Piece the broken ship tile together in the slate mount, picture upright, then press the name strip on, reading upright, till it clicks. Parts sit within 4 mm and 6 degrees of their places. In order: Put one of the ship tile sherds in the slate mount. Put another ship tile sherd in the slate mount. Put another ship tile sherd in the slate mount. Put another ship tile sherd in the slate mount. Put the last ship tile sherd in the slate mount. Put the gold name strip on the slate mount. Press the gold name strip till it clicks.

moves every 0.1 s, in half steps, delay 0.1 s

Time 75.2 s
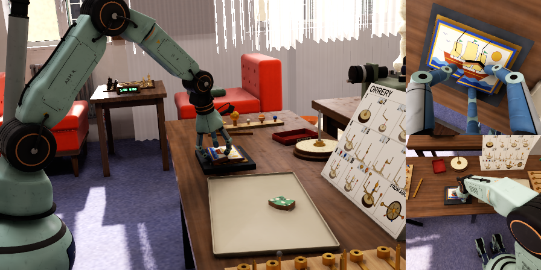C515 R509611608518595524502524403056t500458647i529515648m470514649e442500549

R500486500
R500486500
R500486500
hold
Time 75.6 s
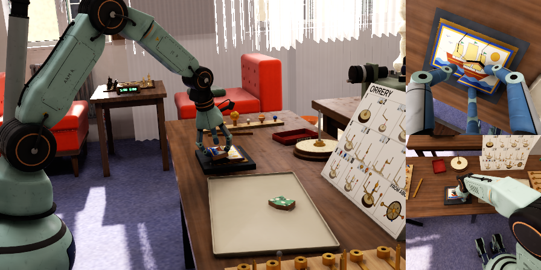C515 R509608608519595524502524403056t500458647i529515648m470514649e441499549

hold
hold
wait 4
R500500500496500500500
R500500498492502499500
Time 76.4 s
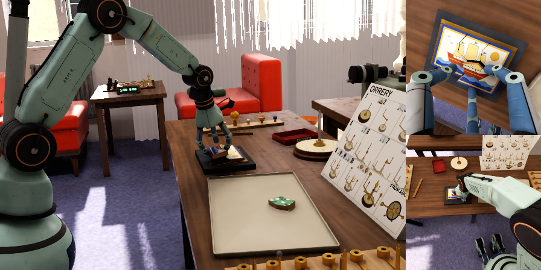C515 R509608608519595523502524403056t500458647i529515648m470514649e441499549

R500502498490502499500
R500504500492502499500
R500506500
R500510500498500500500
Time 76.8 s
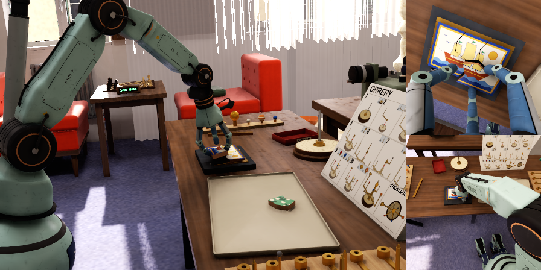C515 R509608608520596518501518402056t500458647i529515648m470514649e442499550

R500510500
R500508500
R498504502
R498502504
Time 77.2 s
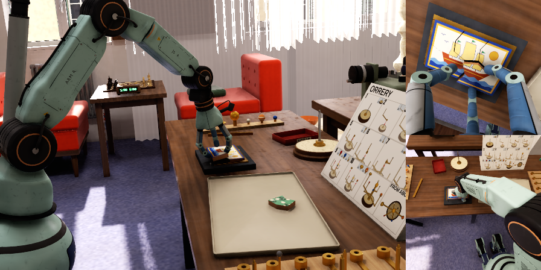C515 R509610608520597517501517402056t500458647i529515648m470514649e442500551

R498504504
R498506500
R500508500
R500506500
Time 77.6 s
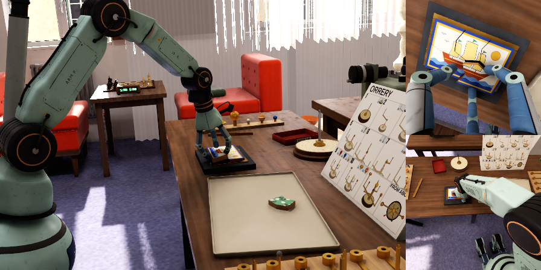C515 R509612608520597517501517402056t500458647i529515648m470514649e443501551

R500504500
hold
R502502502
hold
hold
